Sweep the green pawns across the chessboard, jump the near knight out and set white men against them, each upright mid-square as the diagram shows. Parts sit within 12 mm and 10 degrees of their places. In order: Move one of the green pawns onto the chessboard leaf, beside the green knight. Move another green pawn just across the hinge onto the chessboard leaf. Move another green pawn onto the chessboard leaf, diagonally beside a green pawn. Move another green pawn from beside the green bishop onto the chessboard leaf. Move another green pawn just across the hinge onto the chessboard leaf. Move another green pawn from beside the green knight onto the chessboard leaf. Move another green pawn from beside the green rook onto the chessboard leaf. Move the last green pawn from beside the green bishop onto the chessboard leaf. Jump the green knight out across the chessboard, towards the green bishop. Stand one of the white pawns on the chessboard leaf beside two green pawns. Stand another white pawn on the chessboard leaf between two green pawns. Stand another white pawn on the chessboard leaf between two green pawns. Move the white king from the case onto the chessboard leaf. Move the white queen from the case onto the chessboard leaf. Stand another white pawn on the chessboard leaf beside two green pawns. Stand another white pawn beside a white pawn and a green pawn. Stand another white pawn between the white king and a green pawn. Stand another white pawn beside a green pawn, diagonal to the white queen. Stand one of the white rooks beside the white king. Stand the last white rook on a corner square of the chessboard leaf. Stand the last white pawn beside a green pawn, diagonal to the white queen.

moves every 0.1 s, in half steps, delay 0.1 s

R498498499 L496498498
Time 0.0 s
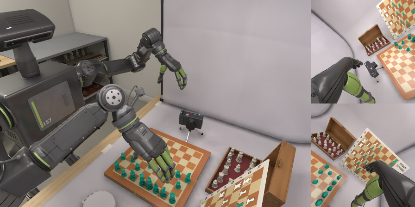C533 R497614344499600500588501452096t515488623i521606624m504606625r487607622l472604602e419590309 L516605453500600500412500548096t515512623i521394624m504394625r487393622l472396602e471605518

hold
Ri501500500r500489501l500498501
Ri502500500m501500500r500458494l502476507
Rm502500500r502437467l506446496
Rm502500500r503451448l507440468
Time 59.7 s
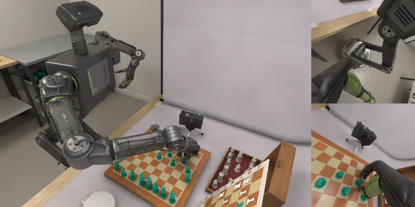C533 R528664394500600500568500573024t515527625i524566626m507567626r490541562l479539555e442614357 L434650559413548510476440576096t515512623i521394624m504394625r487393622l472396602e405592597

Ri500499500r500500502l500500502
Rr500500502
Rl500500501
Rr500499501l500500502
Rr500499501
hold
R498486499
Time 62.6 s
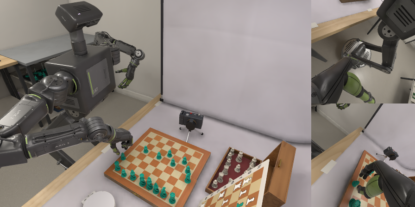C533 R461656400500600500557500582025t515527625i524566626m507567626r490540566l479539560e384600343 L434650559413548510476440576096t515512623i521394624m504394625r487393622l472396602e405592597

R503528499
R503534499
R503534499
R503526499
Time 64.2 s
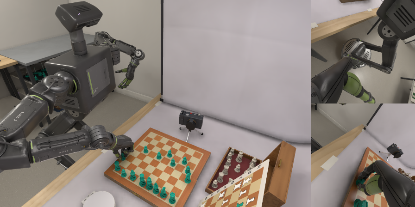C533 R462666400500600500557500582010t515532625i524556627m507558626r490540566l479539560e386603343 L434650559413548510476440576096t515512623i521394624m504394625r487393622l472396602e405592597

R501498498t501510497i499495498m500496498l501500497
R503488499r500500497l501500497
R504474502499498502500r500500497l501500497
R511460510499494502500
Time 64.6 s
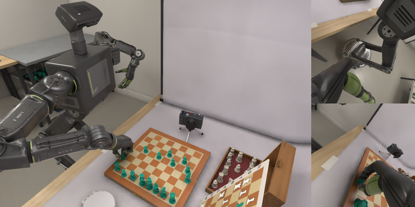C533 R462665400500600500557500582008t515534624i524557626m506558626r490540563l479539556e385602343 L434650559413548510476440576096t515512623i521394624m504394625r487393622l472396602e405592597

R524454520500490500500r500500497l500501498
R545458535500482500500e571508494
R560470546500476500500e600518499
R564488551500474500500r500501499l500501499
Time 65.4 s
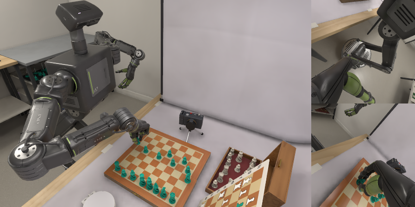C533 R478656414500600500536500593008t515534624i524557626m506558626r491541558l479541553e413609345 L434650559413548510476440576096t515512623i521394624m504394625r487393622l472396602e405591597

hold
hold
hold
R501512498
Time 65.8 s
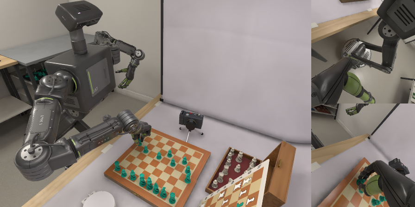C533 R479659415500600500534500594008t515534624i524557626m506558626r490541558l479541553e415610345 L434650559413548510476440576096t515512623i521394624m504394625r487393622l472396602e405591597

R501524498
R501526498
R499524497
R501518498501500498500
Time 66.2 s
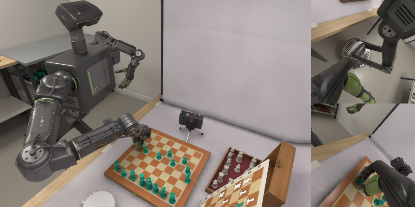C533 R479663415500600500534500594008t515534624i524557626m506558626r490541558l479541553e415612345 L434650559413548510476440576096t515512623i521394624m504394625r487393622l472396602e405591597

R501512498t501506499i499496499m500497499
R501506498t500502500i500499500m500499500
Rt500499500i500501500m500501500
Rt500497500i500503500m500503500
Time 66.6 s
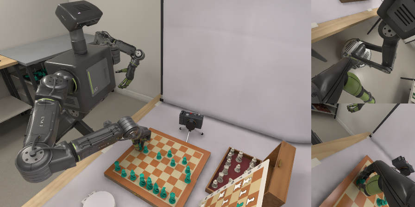C533 R479666414500600500534500594010t515533625i524557626m506559626r490541558l479541553e414613346 L434650559413548510476440576096t515512623i521394624m504394625r487393622l472396602e405591597

Rt500495500i500505500m500505500
Rt500493499i500511499m500508499r500499503l500499502
Rt500496499i500508499r500498503
Ri500504500m500503500r500499506l500499505
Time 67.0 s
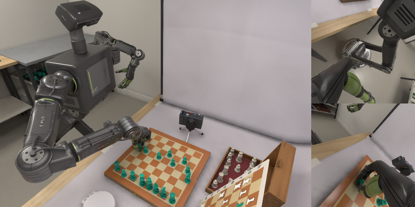C533 R479666414500600500534500594023t514527624i524565625m506565625r490541559l478540554e414613346 L434650559413548510476440576096t515512623i521394624m504394625r487393622l472396602e405591597

hold
Rl501499504
Rr500500502l501500502
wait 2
R501476498
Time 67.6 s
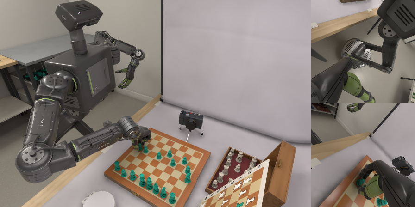C533 R479666414500600500534500594026t514526624i524567626m506567626r490540565l479539559e414613346 L434650559413548510476440576096t515512623i521394624m504394625r487393622l472396602e405591597

R498454495
R490442475500502500500
R482446449500506500500i499498500m500499500
R475458428500508500500t501503500i499496499m500497499
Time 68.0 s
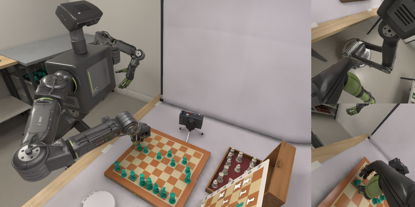C533 R478658412501600500535500594026t514526624i524567626m506567626r490540566l479539559e412610344 L434650559413548510476440576096t515512623i521394624m504394625r487393622l472396602e405591597

R470472415501508503500t501502501i500499500m500499500
R470486410501508503500t501503500i500498500m500498500
R470496410499510502500t500499500i500501500m500500501
R472504416499508502500t499500500m500501500
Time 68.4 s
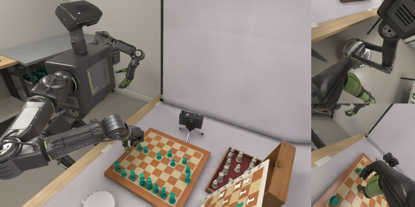C533 R472651395500600500540499592021t515528624i524565626m506565625r490540566l479539559e397604342 L434650559413548510476440576096t515512623i521394624m504394625r487393622l472396602e405591597

R474510424500508500500t500499500m500501500
R482518445500506500500
R490524466
R496518485
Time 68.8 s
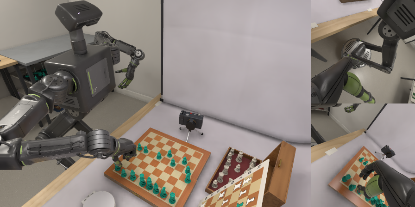C533 R466653380501600500546499589022t515528624i523565625m506566626r490540566l479539559e385600343 L434650559413548510476440576096t515512623i521394624m504394625r487393622l472396602e405591597

hold
R503500499
hold
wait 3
R504500502
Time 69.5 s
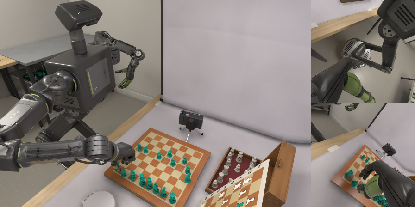C533 R466655378500600500546500589022t515528624i523565625m506566626r490540566l479539559e385600343 L434650559413548510476440576096t515512623i521394624m504394625r487393622l472396602e405591597

hold
hold
hold
R500510500
R499522502
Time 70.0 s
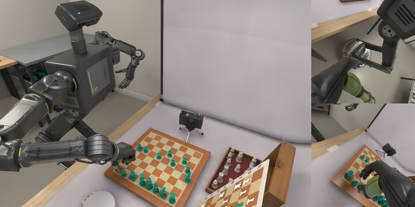C533 R466655378500600500546500589022t515528624i523565625m506566626r490540566l479539559e385600343 L434650559413548510476440576096t515512623i521394624m504394625r487393622l472396602e405591597

R502528501
R502528501
R503522499500502500500
R501516498
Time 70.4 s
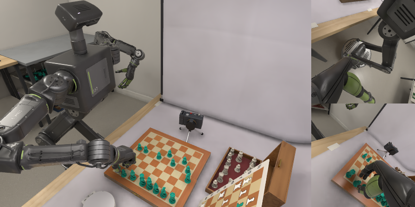C533 R466661379500600500546500589022t515528624i523565625m506566626r490540566l479539559e385601343 L434650559413548510476440576096t515512623i521394624m504394625r487393622l472396602e405591597

hold
hold
hold
Rt500505500i500496500m500494500
R502500501
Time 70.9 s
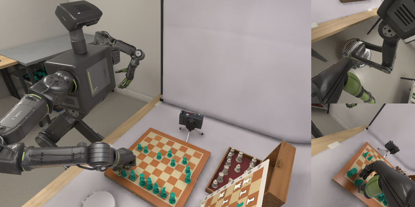C533 R466663378500600500547500588022t515528624i523565625m506566626r490540566l479539559e385601343 L434650559413548510476440576096t515512623i521394624m504394625r487393622l472396602e405591597

Ri500495500m500494499
Rt500504500i500495500m500494500
Ri500495500m500495500
Rt500504500i500495500m500495500
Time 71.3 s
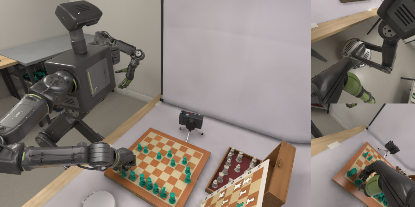C533 R466663379500600500547500588011t515533624i524560625m506558625r490540566l479539559e385601343 L434650559413548510476440576096t515512623i521394624m504394625r487393622l472396602e405591597

Rt500504500i500495500m500494500
Rt500499500i500495500m500499499
Rt500503499i500499499m500498498
Rt500508498i499499499m499496498r500501499l500500499
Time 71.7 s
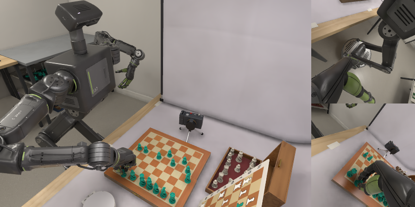C533 R466663379500600500547500589005t516534625i524554626m507555626r490540566l479539559e385601343 L434650559413548510476440576096t515512623i521394624m504394625r487393622l472396602e405591597

Rt500508498m500497499r500500497l500500497
Rt500506499m500496499r500500497
R501494498i500498499m500496498r500500497l500500498
R503480499r500501498l500501498
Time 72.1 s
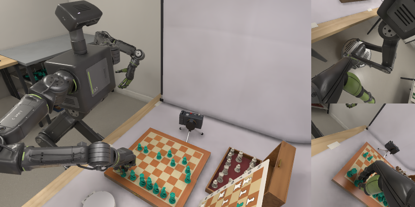C533 R466663379500600500547500588004t516536624i523555625m507555626r490540563l479539557e385601343 L434650559413548510476440576096t515512623i521394624m504394625r487393622l472396602e405591597

R511468510500496500500
R525460523500492500500
R541462539499486502500r500501498l501500499e556510494
R556470555499482502500e582512495
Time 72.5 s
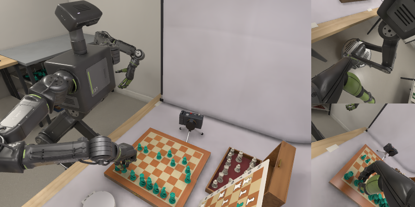C533 R468657381500600500544500590004t516536625i524554625m507555626r490541561l478540555e388602343 L434650559413548510476440576096t515512623i521394624m504394625r487393622l472396602e405591597

R567478565500478500500e599520501
R567484568500478500500
R567490568500478500500
R567494568500478500500
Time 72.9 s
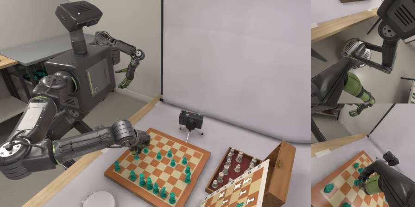C533 R481652394500600500530500595004t516536625i524555625m507555626r490542560l479540554e408606343 L434650559413548510476440576096t515512623i521394624m504394625r487393622l472396602e405592597

R567502565501478498500
R562510561501480498500
R547516549500484500500t500505498
R533522533500490500500t500506498m499495498l500500499e548510525
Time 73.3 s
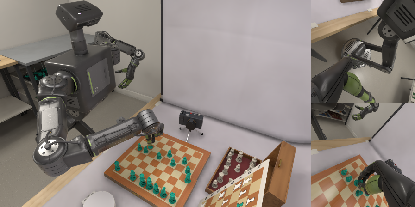C533 R495653408500600500514500599004t516536625i524555625m507555626r490542560l479540554e429610349 L434650559413548510476440576096t515512623i521394624m504394625r487393622l472396602e405592597

R519522516501494498500r500500499e523506513
Rt499504499m500496498
R500502500
hold
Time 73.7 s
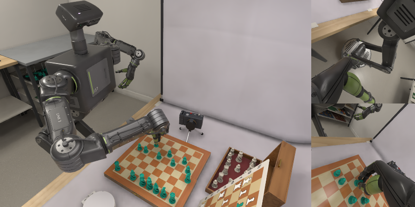C533 R499656413500600500509500600003t516536624i524555625m506554626r490541559l479540553e435612353 L434650559413548510476440576096t515512623i521394624m504394625r487393622l472396602e405592597

Rr500500501l500500501
hold
R499500497
R497500496
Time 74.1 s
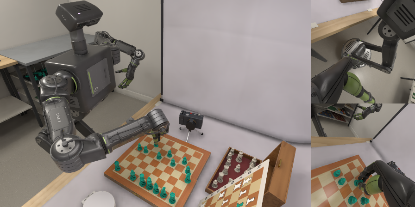C533 R499656413500600500509500600004t515536624i524555625m507555626r490541560l478540554e435612353 L434650559413548510476440576096t515512623i521394624m504394625r487393622l472396602e405592597

hold
hold
hold
R501512498
R501522498
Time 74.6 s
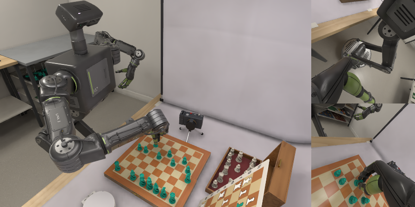C533 R499656413500600500509500600004t515536624i524555625m507555626r490541560l478540554e435612353 L434650559413548510476440576096t515512623i521394624m504394625r487393622l472396602e405592597

R501526498
R503524499
R501518498
R501512498t500504499i500499500
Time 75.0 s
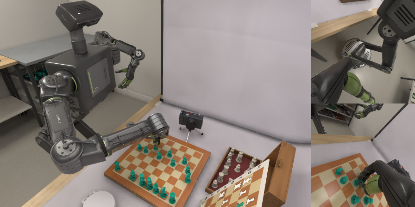C533 R499661413500600500509500600004t515536624i524555625m507555626r490541560l478540554e435614353 L434650559413548510476440576096t515512623i521394624m504394625r487393622l472396602e405592597

Rt500501500m500499500
Rt500499500i500501500m500501500
Rt500497500i500504500m500504500
R501502498t500495500i500506500m500506500
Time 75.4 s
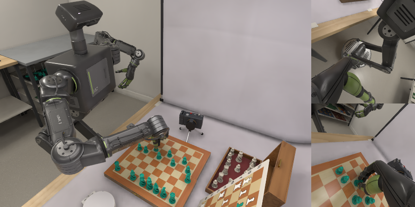C533 R499663413500600500509500600005t515535625i524555625m507555626r490541560l478540554e435615353 L434650559413548510476440576096t515512623i521394624m504394625r487393622l472396602e405592597

Rt500491500i501511500m500511500r500500502l500500502
Rt500495500i500508500m500508499r500500503l501498503
Rm500504499r500500503
Rl501499502
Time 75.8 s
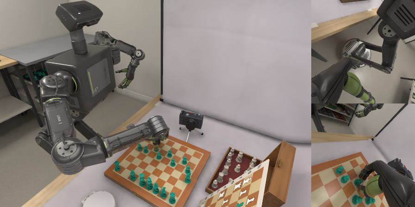C533 R499663413500600500509500600022t515528625i525565625m507565626r490541562l478540556e435615353 L434650559413548510476440576096t515512623i521394624m504394625r487393622l472396602e405592597

Rr500500502l500500502
Ri500499500
Rr500500502
Rr500499501
Rr500499501l500500501
hold
R501496498
R503474495500504500500
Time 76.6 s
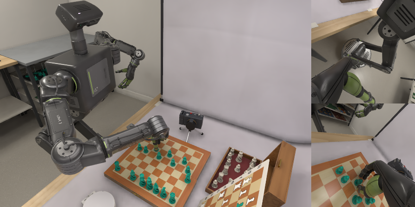C533 R499663413500600500509500600023t515528625i524565625m507566625r490540566l479539560e435615353 L434650559413548510476440576096t515512623i521394624m504394625r487393622l472396602e405592597

R509452486500508500500
R522450468500518500500
R535462450500530500500t500496500i500505500m500505500
R541472442500536500500e489480490
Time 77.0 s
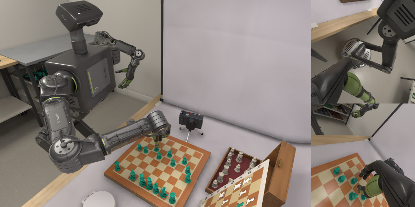C533 R501656409500600500516500599023t515528625i524565625m507566625r490540566l479539560e434612352 L434650559413548510476440576096t515512623i521394624m504394625r487393622l472396602e405592597

R542480440500538500500e493480492
R542486440500536500500e496482494
R544488441500536500500t500499500e499488497
R541490442500536500500
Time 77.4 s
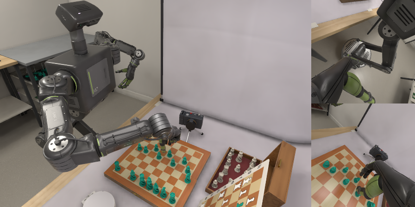C533 R510651397500600500541500591031t515524625i524570625m507570625r490540566l479539560e433608351 L434650559413548510476440576096t515512623i521394624m504394625r487393622l472396602e405592597

R541492442500536500500
R541496442500536500500
R543498443500536500500
R544502441498538499500
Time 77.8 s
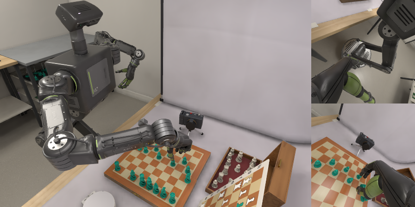C533 R519650385499600500564500577032t515523625i524570625m507571625r490540566l479539560e433606351 L434650559413548510476440576096t515512623i521394624m504394625r487393622l472396602e405592597

R540508444498536499500
R531518453501528498500
R523524465501522498500
R513518482
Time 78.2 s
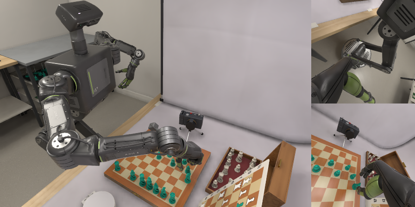C533 R528652373499600500581500558032t515523625i524570625m507571625r490540566l479539560e436607352 L434650559413548510476440576096t515512623i521394624m504394625r487393622l472396602e405592597

R505506494498504499500
hold
hold
hold
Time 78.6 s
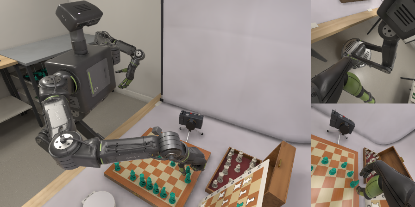C533 R529654371500600500585500553032t515523625i524570625m507571625r490540566l479539560e436607352 L434650559413548510476440576096t515512623i521394624m504394625r487393622l472396602e405592597

R500516500
R500532500
R498542499
R498538499
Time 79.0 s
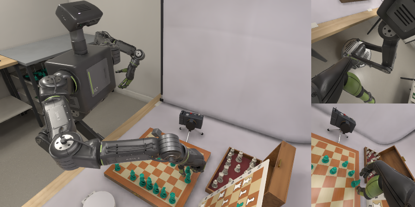C533 R529658371500600500584500554032t515523625i524570625m507571625r490540566l479539560e436609353 L434650559413548510476440576096t515512623i521394624m504394625r487393622l472396602e405592597

R500532500e499508502
R501522498
R501510498
hold
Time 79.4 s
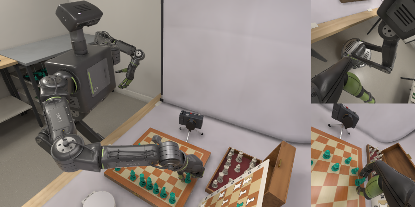C533 R529665371500600500584500554032t515523625i524570625m507571625r490540566l479539560e436611353 L434650559413548510476440576096t515512623i521394624m504394625r487393622l472396602e405592597

hold
Rt500506500i500496500m500495500
hold
Rt500506500i500496500m500495500
Rt500505500i500496500m500495500
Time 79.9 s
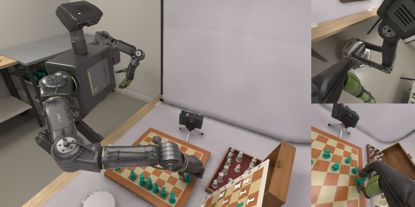C533 R529665371500600500584500554024t515528625i524567625m507567625r490540566l479539560e436611353 L434650559413548510476440576096t515512623i521394624m504394625r487393622l472396602e405592597

Rt500505500i500496500m500495500
Rt500505500i500496500m500495500
Rt500505500i500496500m500495500
Rt500505500i500495500m500495500
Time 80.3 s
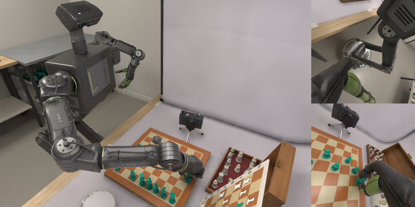C533 R529665371500600500584500554013t515533625i524562625m507561625r490540566l479539560e436611353 L434650559413548510476440576096t515512623i521394624m504394625r487393622l472396602e405592597

Rt500500499i500495500m499500500
Rt500505499i499499500m499498499
Rt500510497i499498499m500497498r500500498l501501498
Rt501508498i499500499r500500497
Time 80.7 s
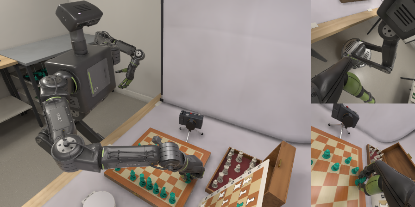C533 R529665371500600500584500554010t515534625i524559626m506559626r490540566l479539560e436611353 L434650559413548510476440576096t515512623i521394624m504394625r487393622l472396602e405592597

R500498500t501505498i499498499l501500497
R498484499i499497499r500500497l500500497
R497470501500504500500
R489468504500518500500
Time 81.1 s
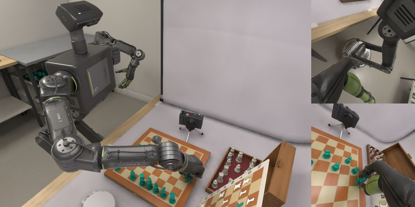C533 R529664371500600500584500554009t516536624i524561625m507559625r490540562l479539556e436611353 L434650559413548510476440576096t515512623i521394624m504394625r487393622l472396602e405592597

R480474508500530500500t500505499r499501499l500501499
R478480509500534500500
R478484509502536501500t500506499r500501498l500501499
R478490509502536501500t500507498r500501498l500501499
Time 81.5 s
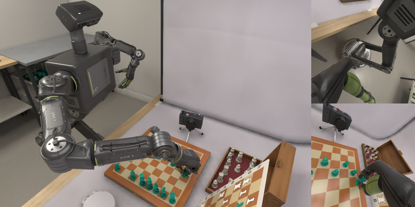C533 R526658372500600499593500537009t515536624i524560625m507559625r490541561l479540555e430608350 L434650559413548510476440576096t515512623i521394624m504394625r487393622l472396602e405592597

R478492509500536500500i500496499m499496499l500500498
R480492510500536500500r500501498l500500498e482486491
R480492510502536501500
R478492509502536501500
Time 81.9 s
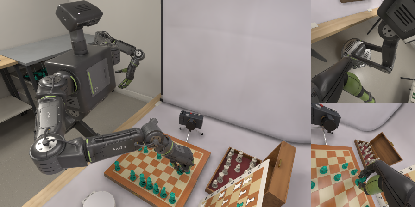C533 R521656375500600499599500511008t515536624i524560625m506558625r490542558l478541553e425605347 L434650559413548510476440576096t515512623i521394624m504394625r487393622l472396602e405592597

R478496509500536500500
R480496510500536500500
R480496510502536501500
R478496509502536501500
